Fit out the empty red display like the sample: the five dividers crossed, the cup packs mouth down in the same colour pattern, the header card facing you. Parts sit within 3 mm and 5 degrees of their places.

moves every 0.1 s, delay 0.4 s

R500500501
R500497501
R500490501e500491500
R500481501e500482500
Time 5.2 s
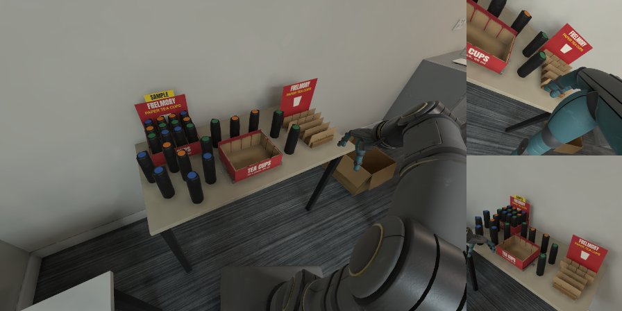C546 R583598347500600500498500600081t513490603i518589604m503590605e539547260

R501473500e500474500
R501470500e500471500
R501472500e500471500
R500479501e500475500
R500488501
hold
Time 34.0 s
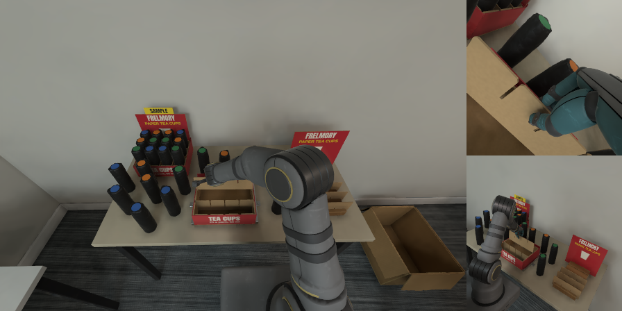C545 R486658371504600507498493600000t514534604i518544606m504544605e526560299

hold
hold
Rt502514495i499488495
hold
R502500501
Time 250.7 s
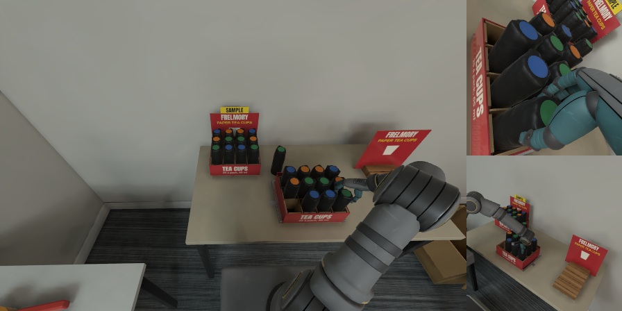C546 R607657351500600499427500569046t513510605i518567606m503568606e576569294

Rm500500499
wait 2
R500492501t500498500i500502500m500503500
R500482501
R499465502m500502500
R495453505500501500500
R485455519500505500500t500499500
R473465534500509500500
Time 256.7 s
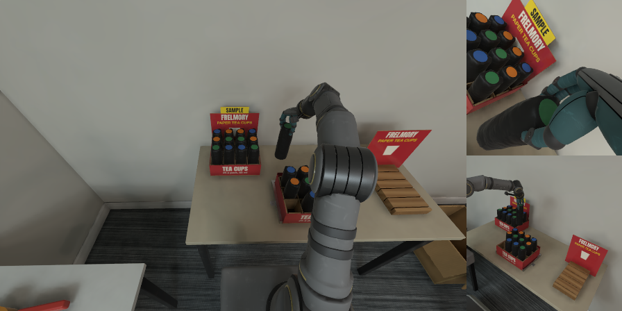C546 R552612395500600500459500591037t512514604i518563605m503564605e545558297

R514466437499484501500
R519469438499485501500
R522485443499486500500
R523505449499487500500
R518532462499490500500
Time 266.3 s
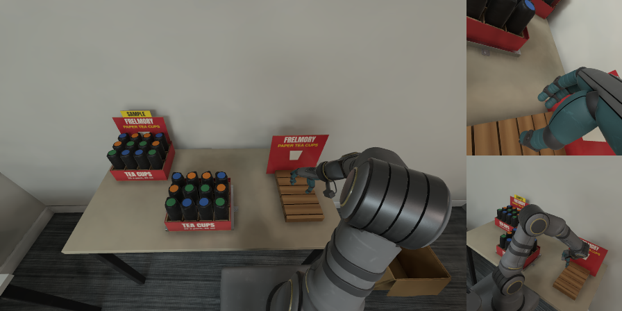C546 R564643354501600500434501575038t513514605i518564606m503564606e548552283

R513474563501523500500t501510498i500493498m500496499
R513474563501523500500t500502499i500499499m500499499
R513475563501523500500t500499500i500502500m500501500
R512476563501523500500i500504501
R512483561501522500500
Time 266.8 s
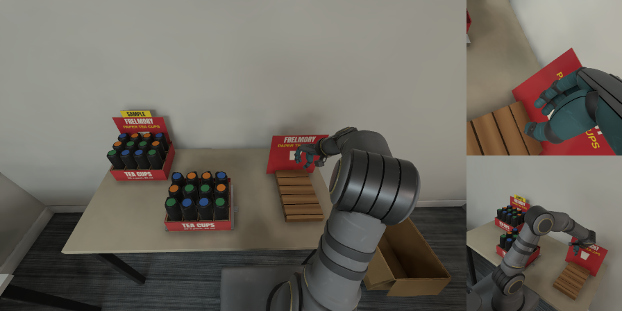C546 R569632379500600499461501592016t513525604i518552605m503554605e548557293

R511492556501520500500
R508504540501515500500
R505512524
R503512510
hold
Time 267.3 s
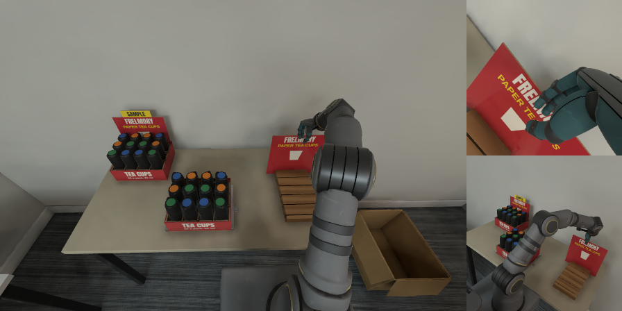C546 R574624401500600499487501599018t513524604i518555605m503555605e548568308

hold
hold
hold
hold
R500504500
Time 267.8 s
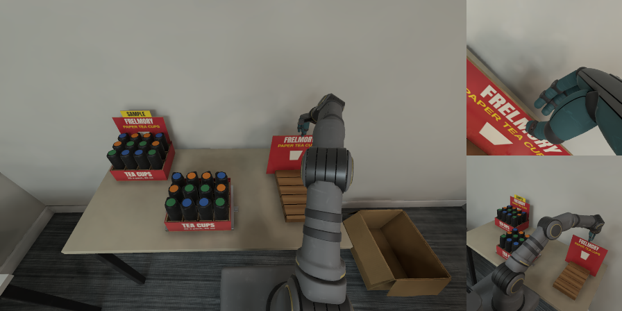C546 R575628409500600500497500600019t513524604i518555605m503555605e548573312

R500510500
R499518501
R499525501499501500500
R500529501
R500529500t500502500i500497500m500498500
R501526500t500504500i500495500m500496500
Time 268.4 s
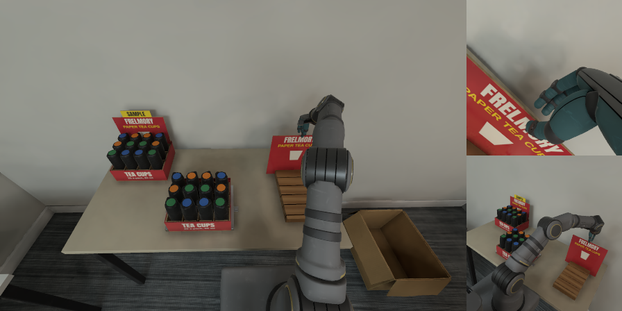C546 R575629410500600500497500600019t513524604i518555605m503555605e548574312

R500521499i500495500m500496500
R500513500t500503500i500494500m500496500
Rt500503500i500494500m500496500
Rt500503500i500494499m500496500
Rt500503500i500494499m500495500
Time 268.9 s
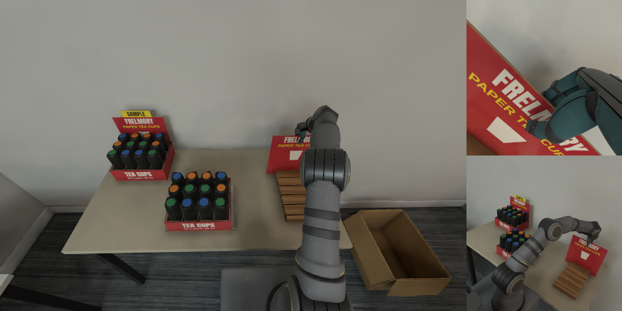C546 R575641410500600499498501600012t513527604i518551606m503552605e548576314

Rt500503500i500496500m500495500
Rt500504500m500495500
Rt500505498i500497498m500499499
Rt502518493i499488494m501496497
R500499500t504529484i498480488m501492494
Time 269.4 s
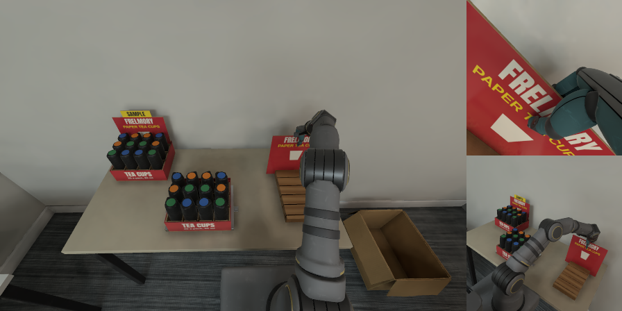C546 R575643410500600499498501600003t513530604i518544605m503546605e548577314

R500492500t504531482i497479487m501490494
R500482500i496478487
R500469499
R498458499
R486450496e487485490
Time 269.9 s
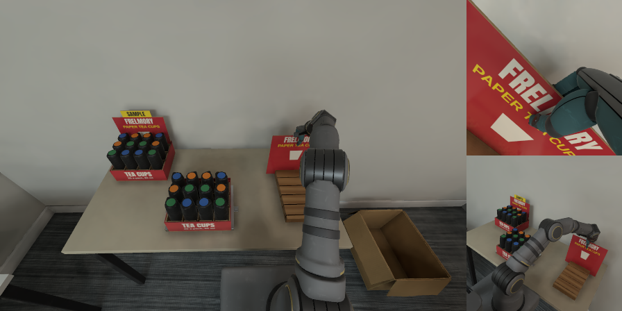C546 R575643410500600499498501600000t513533603i519542605m504543604e548576314

R472448493501500499500
R454457490
R440469487501500499500
R432480485501500499500
R428486483
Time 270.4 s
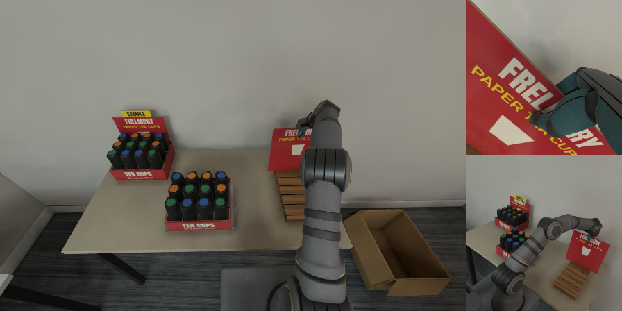C546 R573629409500600499498501600000t513534603i518543605m505544604e545572311

R427489483501500499500
R426490483
R426490483501501498500
R426490483
R427490483
